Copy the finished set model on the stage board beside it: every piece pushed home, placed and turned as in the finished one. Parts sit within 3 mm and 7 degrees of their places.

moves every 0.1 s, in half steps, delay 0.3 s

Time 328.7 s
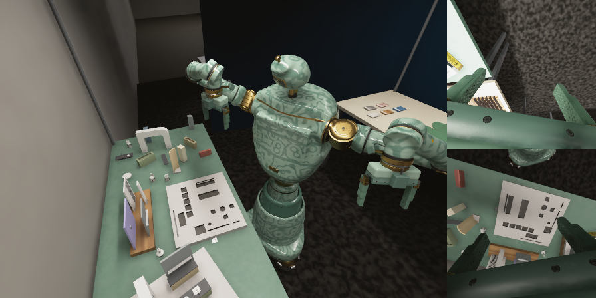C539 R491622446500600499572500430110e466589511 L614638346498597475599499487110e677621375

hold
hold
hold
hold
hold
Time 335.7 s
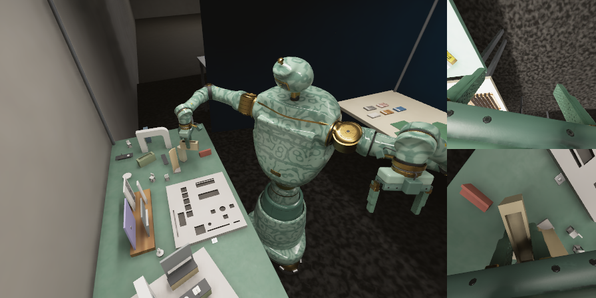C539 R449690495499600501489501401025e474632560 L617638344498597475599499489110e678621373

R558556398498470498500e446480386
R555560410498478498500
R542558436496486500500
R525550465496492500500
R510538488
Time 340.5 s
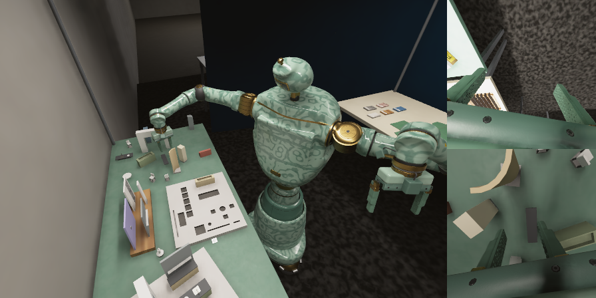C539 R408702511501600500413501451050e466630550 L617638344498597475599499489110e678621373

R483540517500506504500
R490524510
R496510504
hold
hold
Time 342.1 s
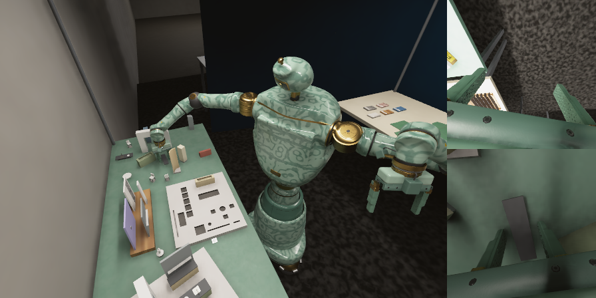C539 R401725518499600500409500460050e461636539 L617638344498597475599499489110e678621373

R500498500500500500490
R500500500500500500490
R502500500500500500490
hold
hold
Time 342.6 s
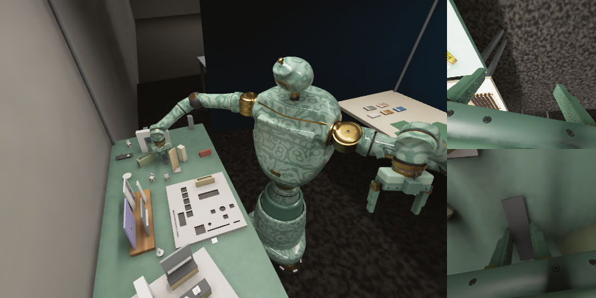C539 R401725518499600500409500460027e461636539 L617638344498597475599499489110e678621373

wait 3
R502482500
R504460498
R508432492498504500500
R515410485500506500500
R525390479500510498500
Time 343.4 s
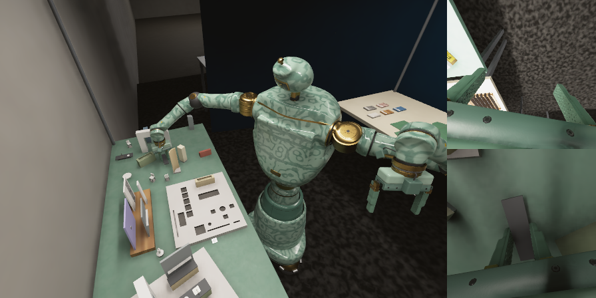C539 R401722517499600500409500460027e462634542 L617638344498597475599499489110e678621373

R531380473500514498500
R539380466502520498500
R548386458502528498500
R566410443500542498500
R578440433500556498500
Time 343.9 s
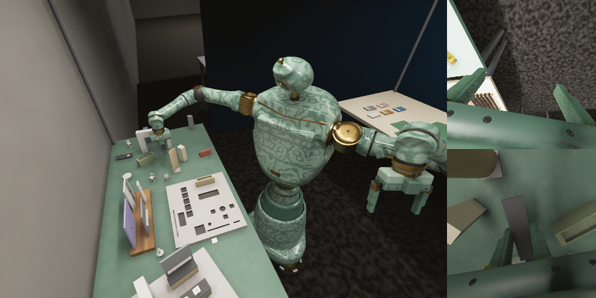C539 R408693511499600500405499470027e468629552 L617638344498597475599499489110e678621373

R585472427500568498500
R589498425500576498500
R589516427500578498500
R587526425500578498500
R589536425500578498500
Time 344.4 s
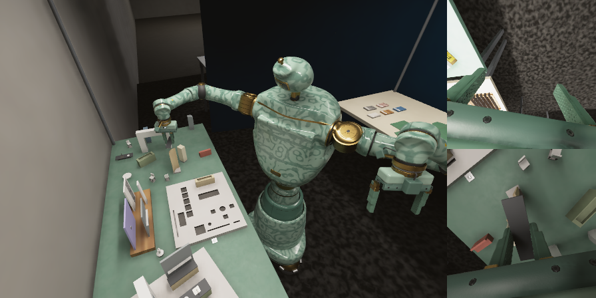C539 R426679496499600500401499516027e469629554 L617638344498597475599499489110e678621373

R591544422498578500500
R593550420498576500500e470492449
R595554420498570498500
R589556425498556498500
R580560435498542498500
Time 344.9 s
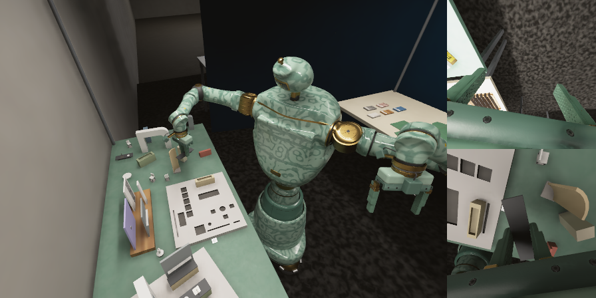C539 R449688476498600500436499577027e463627544 L617638344498597475599499489110e678621373

R556556456498526498500
R533552475498512498500
R514538489
R506524498
R502510502
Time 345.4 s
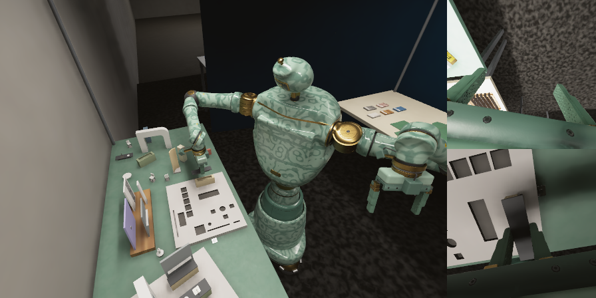C539 R467703459499600500471500596027e457631528 L617638343498597475599499489110e678621373

hold
R500500500
hold
hold
R500504500500502502500
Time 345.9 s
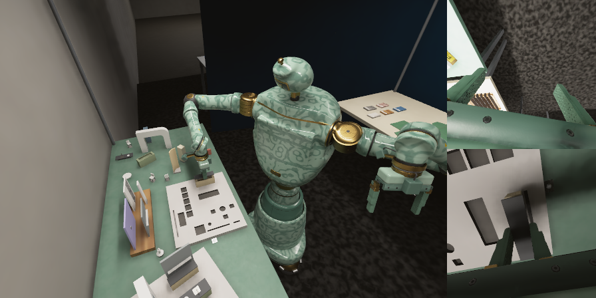C539 R468707458500600500471500596027e457632527 L617638344498597475599499489110e678621373

R502510498498502504500
R502512498
R500512500
R500512502
R500512500
R500514500
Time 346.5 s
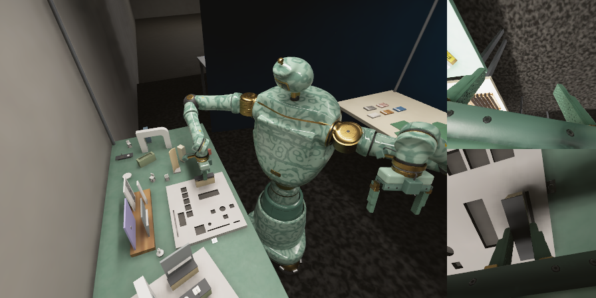C539 R468710458498600499472501596027e457633526 L617638344498597475599499489110e678621373

R500512500
hold
hold
R500504500500500502512
hold
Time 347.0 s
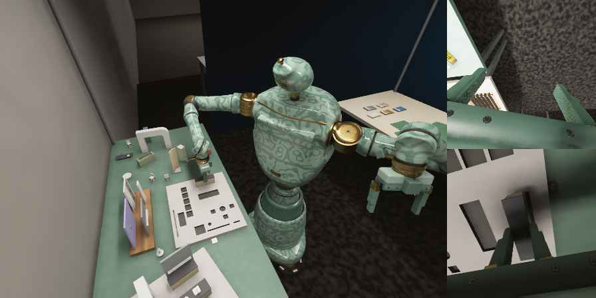C539 R468712458499600499472501596027e456634526 L617638344498597475599499489110e678621373

hold
hold
R500498502
hold
hold
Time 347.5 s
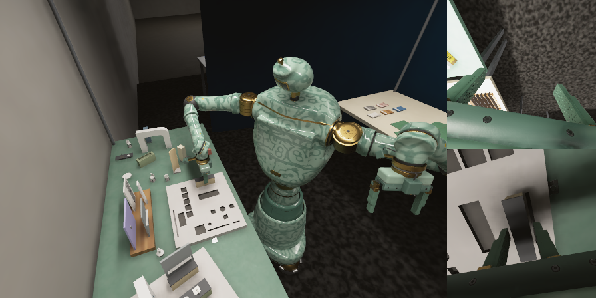C539 R468713458498600499472500596039e456635525 L617638344498597475599499489110e678621373

hold
R500472504500498500513
R498448510500494500500
R495452530500476500500
R492468552502454500500
R488486564502436500500
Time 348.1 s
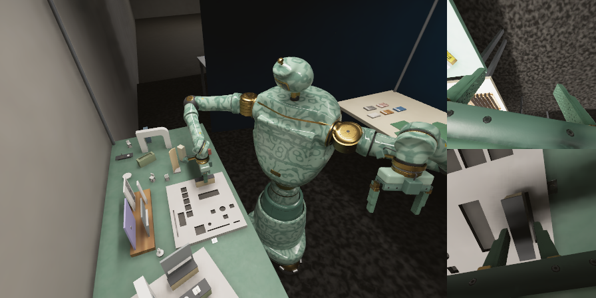C539 R468707459498600499470500595039e457632528 L617638343498597475599499489110e678621373

R488498564502428500500
R490502560502424500500
R494502556502422500500
R496502550502422500500
R496504548502422500500
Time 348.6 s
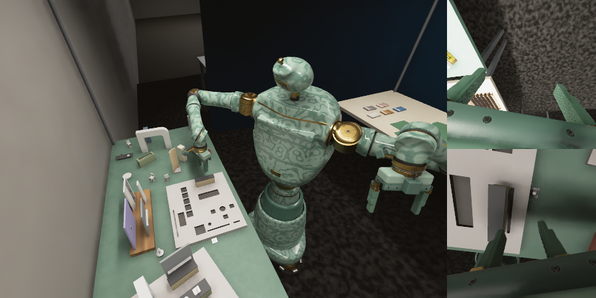C539 R466704475498600499423499564052e464631545 L617638344498597475599499489110e678621373

R496504546502422500500
R496504546502422500500
R498504544502422500500
R498504544502420498500
R498504544500420498500e539510539
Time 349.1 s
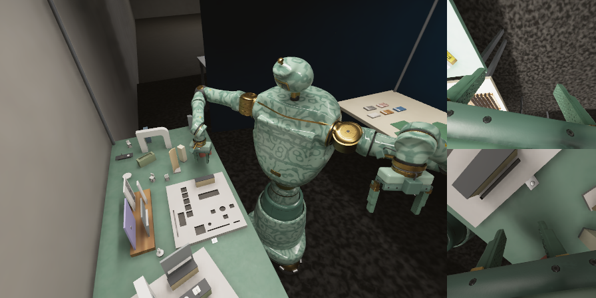C539 R465705486498600499400498504052e472633558 L617638344498597475599499489110e678621373

R498504544500424500500e541510538
R500504546500422500500e541508536
R500502546502422500500e539502533
R500504546502422500500e537500531
R500504548502420500500
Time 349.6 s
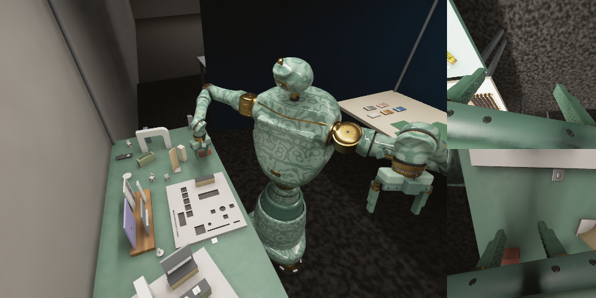C539 R464706498499600499423498436052e483635568 L617638344498597475599499489110e678621373

R500506552502420500500
R502506556500424500500
R502506560500426500500e551486528
R504506558502432500500e547486524
R504506552502446500500e541482520
